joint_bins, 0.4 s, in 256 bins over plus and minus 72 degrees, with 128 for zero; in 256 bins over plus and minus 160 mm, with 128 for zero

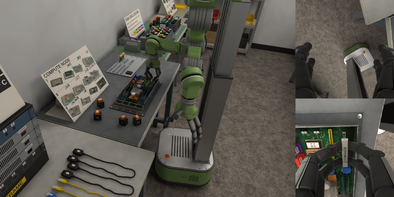R joints -42 -24 41 95 121 149 -7, 301 13 69, -4 1 -100, -98 20 4, 6, tips 19 -10 146, 18 11 145, -18 11 145, -18 -11 145. L joints 85 -15 76 55 68 -157 127, 112 606 180, 1 0 -100, 81 -58 0, 126, tips 18 74 147, 18 -74 147, -18 -74 147, -18 74 147. Torso joints 757. Base. Camera 197 1362 863, 8 -81 -58, -99 -13 4

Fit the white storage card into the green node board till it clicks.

128 125 135 127 123 134 123 0 128 122 131 128 136 133 128 135 132 128 121 132 128 128 128 128 128 128 128 255 128 128 128 128 128 128 128 128 128 128 128 128 128 128 128 128
